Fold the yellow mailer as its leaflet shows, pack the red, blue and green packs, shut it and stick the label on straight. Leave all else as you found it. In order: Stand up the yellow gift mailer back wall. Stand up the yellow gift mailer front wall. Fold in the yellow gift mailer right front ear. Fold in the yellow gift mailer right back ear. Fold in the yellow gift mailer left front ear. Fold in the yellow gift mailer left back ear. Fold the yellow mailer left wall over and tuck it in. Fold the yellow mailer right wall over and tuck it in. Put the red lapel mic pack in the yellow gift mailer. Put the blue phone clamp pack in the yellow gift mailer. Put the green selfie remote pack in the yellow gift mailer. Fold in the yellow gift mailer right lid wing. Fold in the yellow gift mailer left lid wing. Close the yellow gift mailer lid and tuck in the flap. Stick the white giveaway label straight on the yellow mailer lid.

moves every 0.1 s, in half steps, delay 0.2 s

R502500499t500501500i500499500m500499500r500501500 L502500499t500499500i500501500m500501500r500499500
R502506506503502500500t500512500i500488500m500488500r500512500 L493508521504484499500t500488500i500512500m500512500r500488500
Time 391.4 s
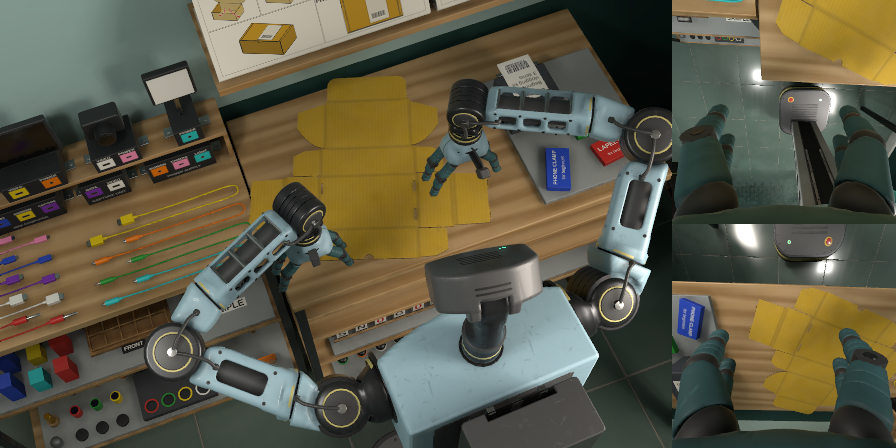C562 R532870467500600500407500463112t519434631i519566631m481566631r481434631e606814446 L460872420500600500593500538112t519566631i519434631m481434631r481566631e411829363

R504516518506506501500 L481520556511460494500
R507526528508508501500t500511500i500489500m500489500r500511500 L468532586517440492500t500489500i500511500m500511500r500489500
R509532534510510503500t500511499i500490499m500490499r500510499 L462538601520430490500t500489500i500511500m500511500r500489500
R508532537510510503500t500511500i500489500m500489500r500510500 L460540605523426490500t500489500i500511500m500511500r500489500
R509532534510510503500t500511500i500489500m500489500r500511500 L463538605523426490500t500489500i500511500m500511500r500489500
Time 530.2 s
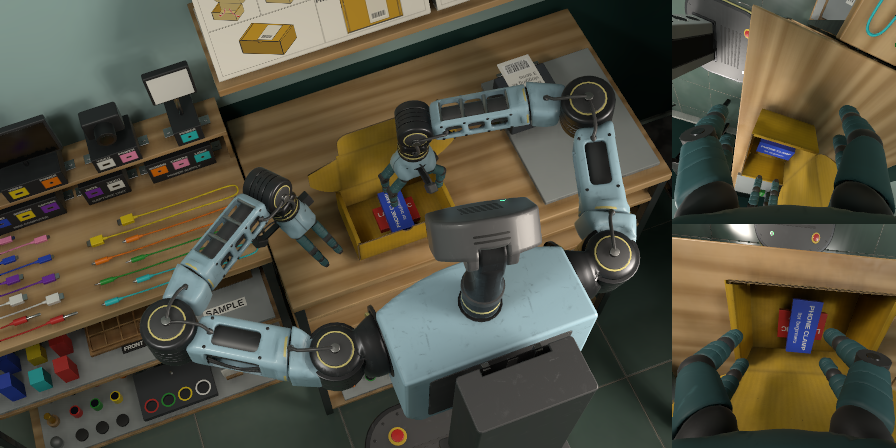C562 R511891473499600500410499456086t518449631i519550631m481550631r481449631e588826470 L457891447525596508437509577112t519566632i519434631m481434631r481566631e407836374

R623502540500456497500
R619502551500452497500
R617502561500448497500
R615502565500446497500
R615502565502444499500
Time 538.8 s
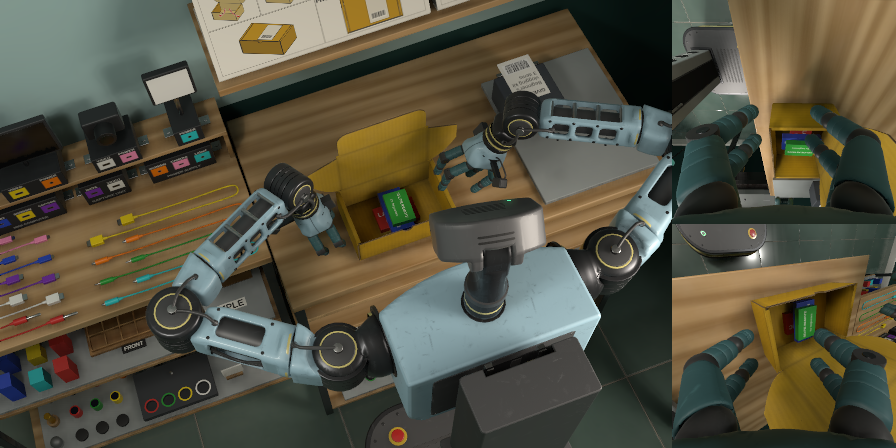C562 R531885472451587492415450481062t518461631i519539631m481539631r481462631e631836455 L465889447523597508466500594054t519536631i519465631m481466631r481533631e408836379

hold
hold
L500498497
R503500498 L500498497
hold
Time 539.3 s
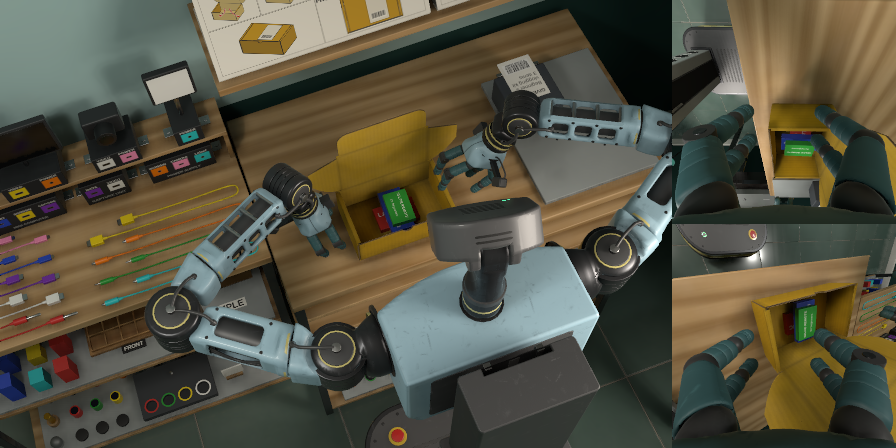C562 R531885472451587492415451481062t518461631i519539631m481539631r481462631e631836455 L465889447523597508466500594063t519540631i519461631m481461631r481540631e408836379

hold
hold
R509490505486510518500t500505500i500495500m500495500r500505500 L509510511
R517482512474520538500 L516522523
R525474519464528554500t500505500i500495500m500495500r500505500 L525530531
R526472520463530557500t500503500i500495500m500495500r500505500 L527530535
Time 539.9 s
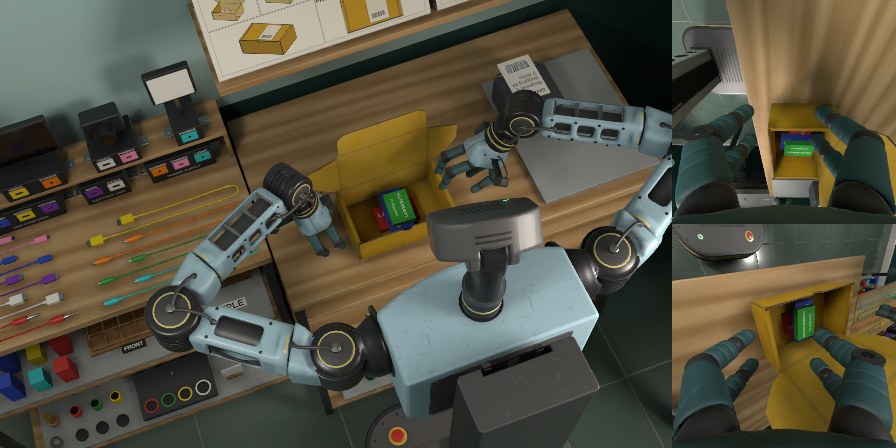C562 R532884473447584490417446486058t518463631i519537631m481537631r481463631e632836454 L465890448523597508466500594063t519540631i519461631m481460631r481540631e409836380

R525472521462528555500t500510498i500484497m500484497r500516497 L526530533
R517472522460528552500t500504499i500494499m500494499r500506499 L521530530
R507470528455524546500t500499500i500502500m500502500r500497500 L516526523
R498468532448518538500 L511522517
R484462538439510530500r500494501 L506518508
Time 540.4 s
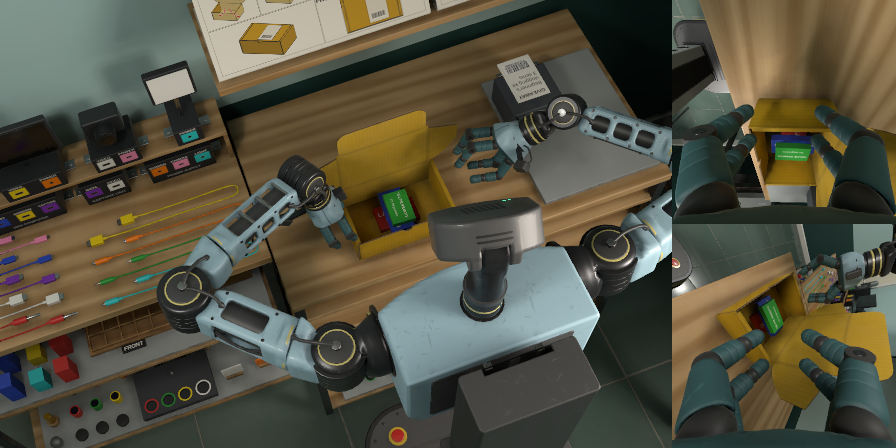C562 R536878477416551485446418521038t518472630i519526630m481526630r481475630e643841441 L471897455523597508466500594063t519540631i519461631m481460631r481540631e412838389

R472458542435502524500m500503501e458506556 L502514503
R466456544429498520500 L500514500
R465456546431498519500 L499514498
R463460544430498517500
R461462544434498516500
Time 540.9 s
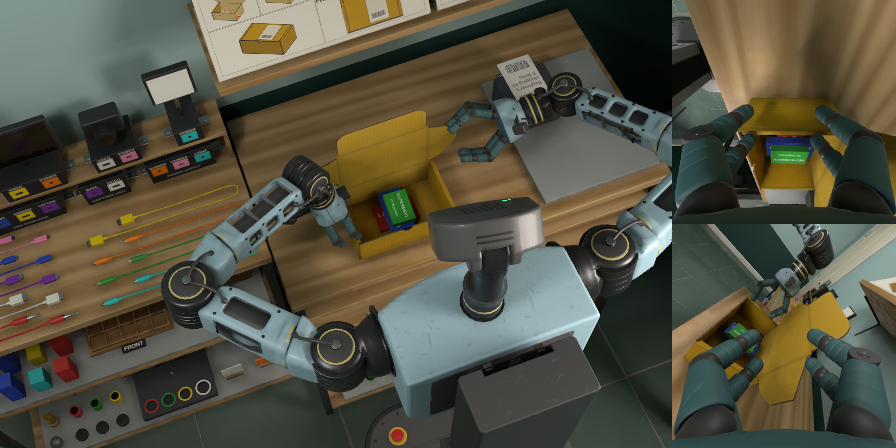C562 R532869486407523472464430561048t518468631i519532631m481533631r481468631e638842448 L472900457523597509466500594063t519540631i519461631m481460631r481539631e413839392

R451470538450500514500
R447478529469500509500 L498514497
R458488515 Lr500502501
L499514496m500501501
hold
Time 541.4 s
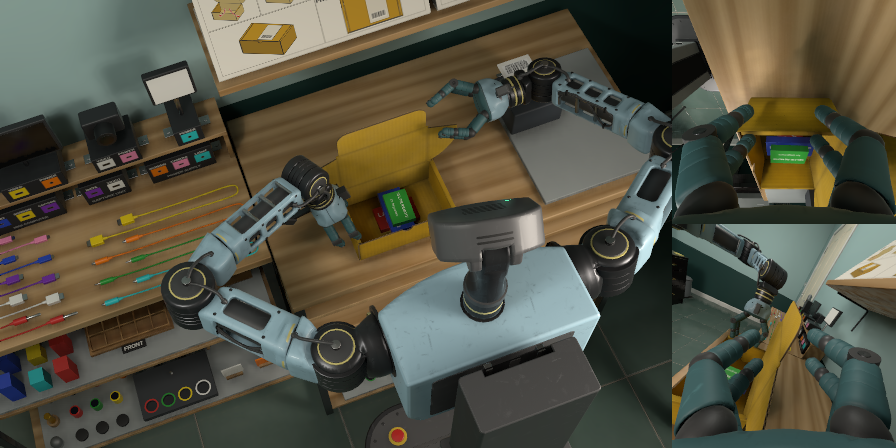C562 R522861495406501466469455584048t518468631i519532631m481533631r481468631e626846458 L472900457524597509466500594063t519540631i519461631m481459631r481539631e413840392

hold
Lm500501501r500502501
hold
Lr500502501
R496500501
R494500502
hold
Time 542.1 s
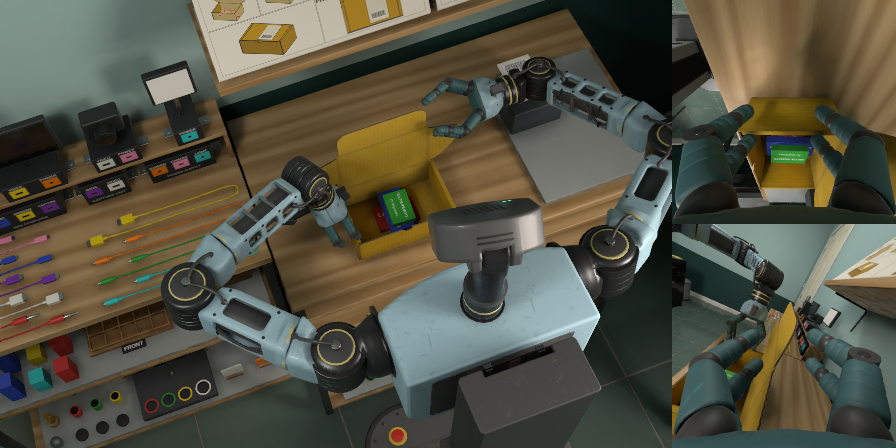C562 R521861495406500466469456584048t518468631i519532631m481533631r481468631e624846460 L472900457524597509466500594063t519540631i519461631m481460631r481540631e413840392

Lm500501502
Lr500503501
hold
hold
R478500492t500509500i500491500m500490499r500509500 Lm500500501r500503500
